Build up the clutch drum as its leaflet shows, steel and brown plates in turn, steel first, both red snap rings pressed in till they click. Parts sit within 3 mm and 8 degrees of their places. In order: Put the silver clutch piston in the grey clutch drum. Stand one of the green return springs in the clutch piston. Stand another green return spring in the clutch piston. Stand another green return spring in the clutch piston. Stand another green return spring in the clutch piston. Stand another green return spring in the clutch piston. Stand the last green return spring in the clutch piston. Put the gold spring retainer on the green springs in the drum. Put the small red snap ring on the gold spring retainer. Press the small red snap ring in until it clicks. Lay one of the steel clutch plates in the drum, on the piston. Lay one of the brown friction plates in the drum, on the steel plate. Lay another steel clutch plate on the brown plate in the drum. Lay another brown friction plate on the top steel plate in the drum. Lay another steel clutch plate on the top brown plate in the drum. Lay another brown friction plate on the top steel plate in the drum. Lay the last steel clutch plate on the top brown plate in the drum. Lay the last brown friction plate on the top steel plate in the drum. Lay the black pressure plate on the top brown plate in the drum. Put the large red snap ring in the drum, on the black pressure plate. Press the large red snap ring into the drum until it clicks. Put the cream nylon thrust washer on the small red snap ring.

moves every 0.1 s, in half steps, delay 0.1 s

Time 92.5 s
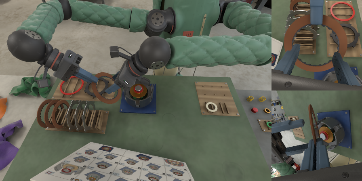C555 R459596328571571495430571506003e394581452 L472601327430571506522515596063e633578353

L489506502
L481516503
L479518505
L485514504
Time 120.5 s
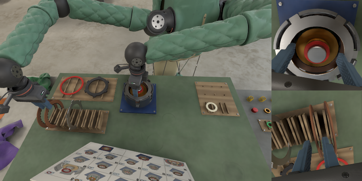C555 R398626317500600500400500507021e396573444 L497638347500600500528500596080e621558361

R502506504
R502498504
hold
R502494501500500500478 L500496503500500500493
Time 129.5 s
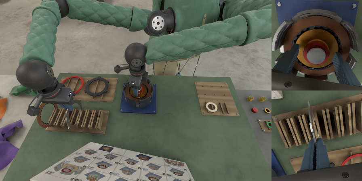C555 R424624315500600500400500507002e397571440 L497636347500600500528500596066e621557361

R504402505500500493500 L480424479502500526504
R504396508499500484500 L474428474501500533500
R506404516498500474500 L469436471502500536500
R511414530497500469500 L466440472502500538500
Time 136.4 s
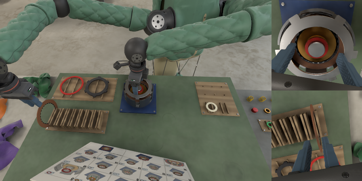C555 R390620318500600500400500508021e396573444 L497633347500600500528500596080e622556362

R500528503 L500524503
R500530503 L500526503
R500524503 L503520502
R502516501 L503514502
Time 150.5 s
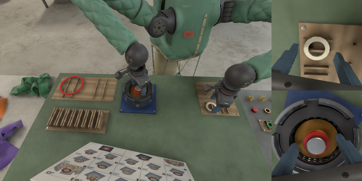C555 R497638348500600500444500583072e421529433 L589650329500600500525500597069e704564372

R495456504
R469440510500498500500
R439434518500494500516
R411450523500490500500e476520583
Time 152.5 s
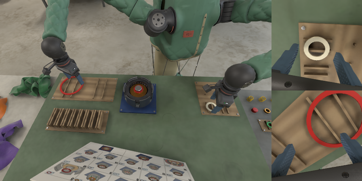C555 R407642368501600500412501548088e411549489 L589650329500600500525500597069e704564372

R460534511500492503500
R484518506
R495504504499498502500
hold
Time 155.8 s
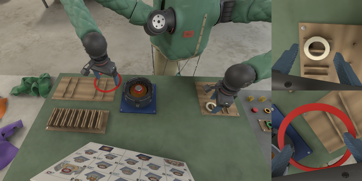C555 R461631356499600500409499541099e408547469 L589650329500600500525500597069e704564372

R611488477
R611490477
R604496480
R593502482e491542387
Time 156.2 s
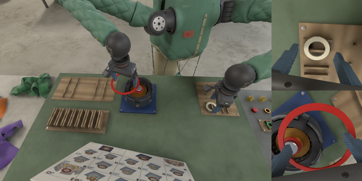C555 R484629351499600500409499541099e406550449 L589650329500600500525500597069e704564372

R572510487e483566398
R547516492e483564423
R524512497
R510502500
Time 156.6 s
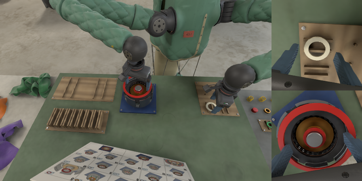C555 R497632348500600500409500541099e403559432 L588650329500600500525500597069e703564372

R505496503
hold
hold
hold
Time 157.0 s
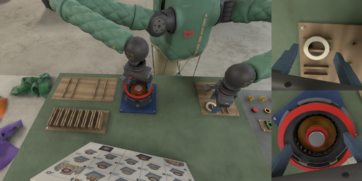C555 R497632348500600500409500541099e403560430 L589650329500600500525500597069e704564372

hold
hold
R499506502
R499518502
R499520502
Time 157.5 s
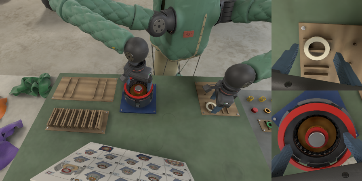C555 R497633347500600500409500541099e403560430 L589650329500600500525500597069e704564372

R500514503
R500506503
hold
hold
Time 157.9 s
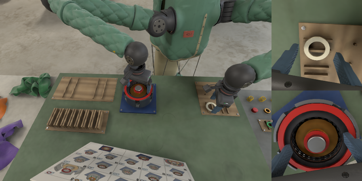C555 R497637347500600500409500541099e403562429 L589650329500600500525500597069e704564372

hold
R500496503500500500494
hold
hold
hold
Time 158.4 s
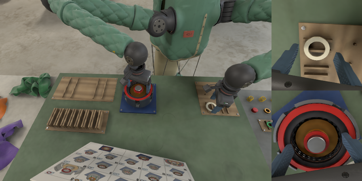C555 R497637347500600500409500541093e402562429 L589650329500600500525500597069e704564372

R502492501
R502484501
R500482503
hold
R500494503500500500517
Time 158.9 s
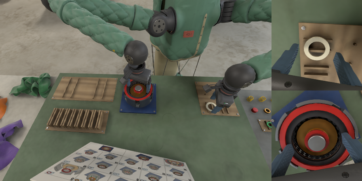C555 R497635347500600500409500541093e403561429 L589650329500600500525500597069e704564372

hold
hold
hold
R502500504
R502506504
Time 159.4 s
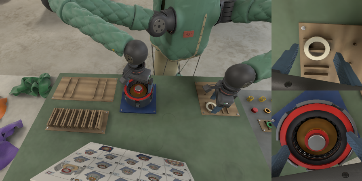C555 R497635347500600500409500541110e403561429 L589650329500600500525500597069e704564372

R500512503
R500516503
R500522503
R500528503
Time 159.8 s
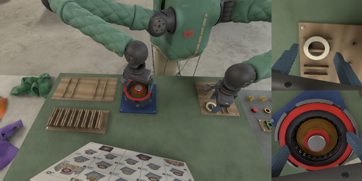C555 R497636347500600500409500541110e403561429 L589650329500600500525500597069e704564372

R500530503
hold
hold
hold
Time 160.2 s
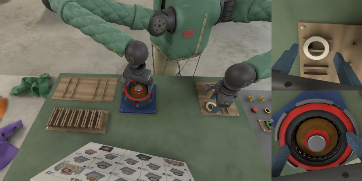C555 R497636347500600500409500541110e403561429 L589650329500600500525500597069e703564371

hold
L502508501
L503520500
L502522501
L502514501
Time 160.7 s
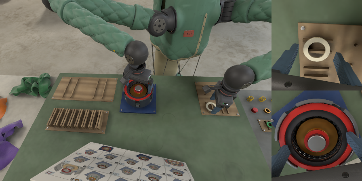C555 R497636347500600500409500541110e403562428 L589652329500600500525500597069e703565371

L502506501
hold
hold
L500496503500498500474
hold
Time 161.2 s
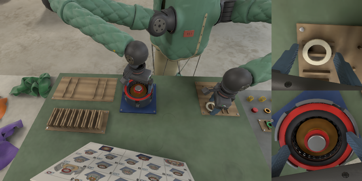C555 R497636347500600500409500541110e403562429 L589655329500600500525500597069e703567370

hold
L500498500
hold
hold
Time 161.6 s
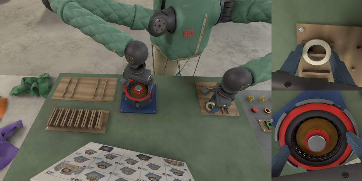C555 R497636347500600500409500541110e403562428 L589655329500600500525500597052e703567370

R500520503 L499488502
R500504503 L496470502
R498476503 L477452508
R495438504 L445440515
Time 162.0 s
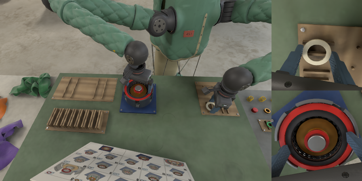C555 R497636347500600500409500541110e403562429 L588653329500600500525500597052e703566371

R483406510 L416440522e429470480
R466402518 L404448526e415472475
R444414524e503470573 L396456527e406480471
R427430527e505468584 L395464524e403488471
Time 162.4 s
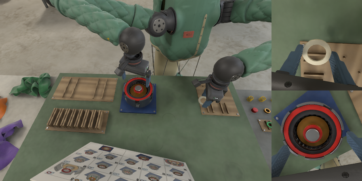C555 R493621349500600500409500541110e403558437 L573642332500600500525500597052e691559368

R416444529e503480590 L394470523e399490473
R411456530 L394472523e397492477
R408466533 L392474522e397494479
R404470536 L391476524e393496482
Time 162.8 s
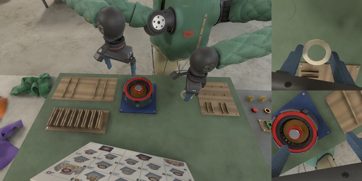C555 R477609354501600500409501541110e404553457 L552635336500600500524500597052e672555364

R403476534 L392478525e393500486
R403480534 L392480525e390502489
R405486534 L392484525e391504492
R409488532 L391486524e386506496
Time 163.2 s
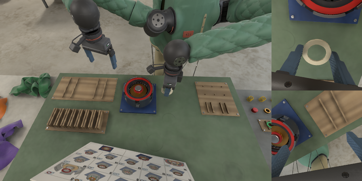C555 R456605361501600500409501541110e405554476 L529631341501600500524500597052e651553362

R422492528 L391492524e386512499
R443496521 L396498523e391516502
R468496514 L413504520e404520501
L441512515e431522501
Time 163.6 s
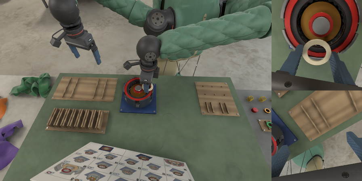C555 R440603366501600500409501541110e408555488 L506630345501600500524500597052e630553362

R500496503 L469514510e457518499
L489508505
hold
hold
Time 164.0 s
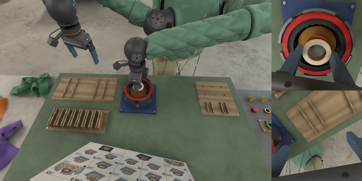C555 R438603367500600500409500541110e408555489 L497632347500600500525500597052e622555363

hold
hold
L503508502
L503518502
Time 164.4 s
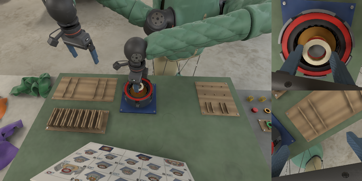C555 R438603367500600500409500541110e408555489 L497632347500600500525500597052e621555363

L503522502
L502514501
L502506501
L500500503500500500510
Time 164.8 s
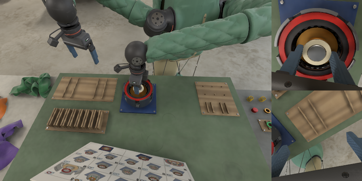C555 R438603367500600500409500541110e408555489 L497636347500600500525500597052e621557362

hold
hold
hold
L503494502
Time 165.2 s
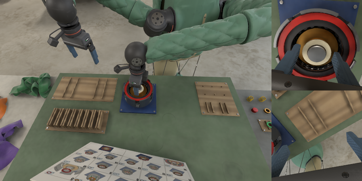C555 R438603367500600500409500541110e408555489 L497637347500600500525500597062e621557362

L503478502
L508458503
L525438506
L549426510500500500515
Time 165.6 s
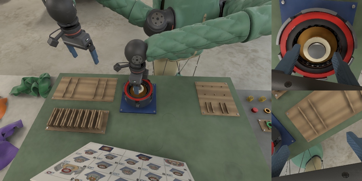C555 R438603367500600500409500541110e408555489 L498633347500600500525500597062e622555362

L573426514
L588436517e574468510
L597446519e582470511
L600452521e587476512
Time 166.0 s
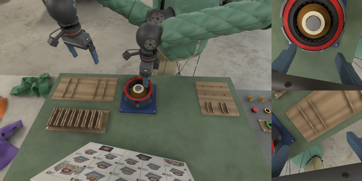C555 R438603367500600500409500541110e408555489 L511619349500600500525500597077e636548364

L600458521e590482511
L601462519e590486514
L606464520e592490518
L607466521e596492520
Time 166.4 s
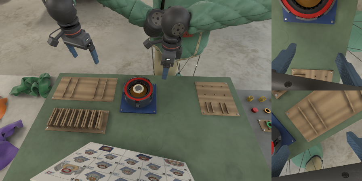C555 R438603367500600500409500541110e408555489 L531611353500600500525500597077e656542368

L603470521e592496523
L597474519e584498522
L575482516e563502517
L552486512e541500511
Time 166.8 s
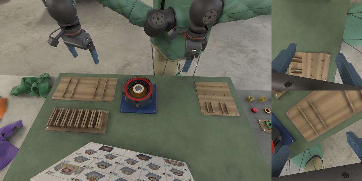C555 R438603367500600500409500541110e408555489 L552605357500600500525500597077e677540374

L524494507
L509496504
hold
hold
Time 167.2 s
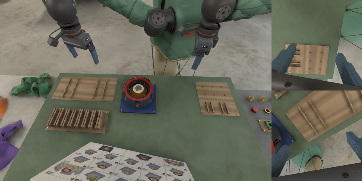C555 R438603367500600500409500541110e408555489 L558603358500600500525500597077e683540376

hold
hold
R502496504
R504496505
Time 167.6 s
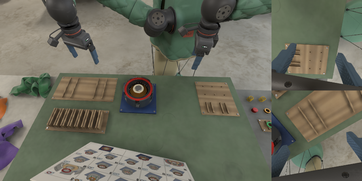C555 R438603367500600500409500541110e408555489 L558603358500600500525500597077e683539376

hold
hold
hold
hold
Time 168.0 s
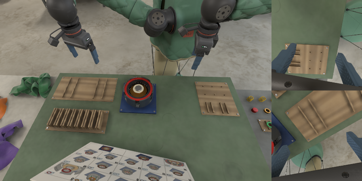C555 R439603367500600500409500541110e408555489 L558603358500600500525500597077e683539376

hold
hold
hold
hold
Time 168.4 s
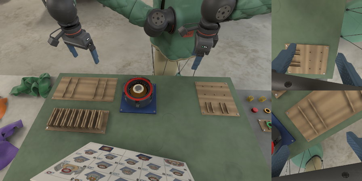C555 R439603367500600500409500541110e408555489 L558603358500600500525500597077e683539376

hold
hold
hold
hold
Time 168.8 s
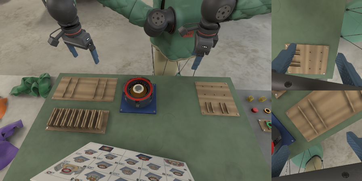C555 R439603367500600500409500541110e408555489 L558603358500600500525500597077e683539376

done
